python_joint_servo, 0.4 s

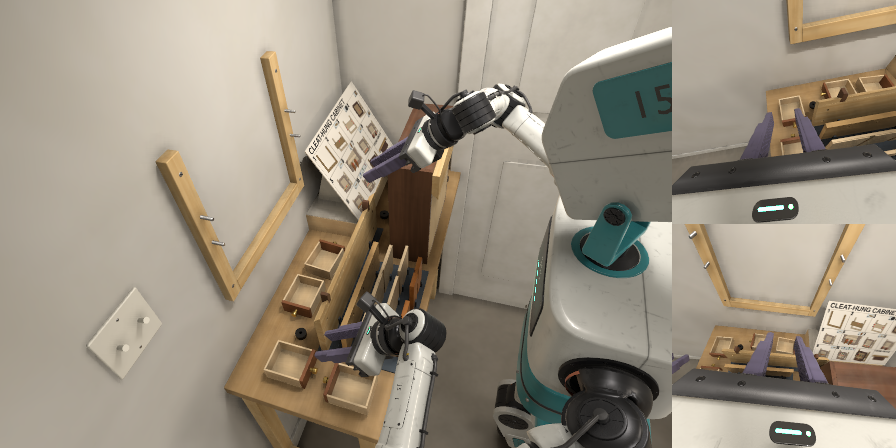R joints 99 45 -60 124 66 -104 68, 505 -183 445, 76 0 -65, 0 -100 0, 40. L joints 67 44 -74 133 28 -94 79, 506 148 229, 77 0 -64, 0 -100 0, 40. Torso joints 392. Base. Camera 231 524 1040, 34 -62 -70, -92 -38 -11
right.servo_j([1.725, 0.786, -1.049, 2.164, 1.149, -1.811, 1.193])
right.gripper.move(0.040)
left.servo_j([1.177, 0.767, -1.299, 2.330, 0.489, -1.637, 1.385])
left.gripper.move(0.040)
torso.move(0.392)
base.move(0.000, 0.000, 0.000)

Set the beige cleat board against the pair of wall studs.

right.servo_j([1.727, 0.777, -1.053, 2.160, 1.145, -1.814, 1.198])
left.servo_j([1.175, 0.773, -1.297, 2.333, 0.489, -1.633, 1.383])
base.move(-0.001, 0.000, -0.015)
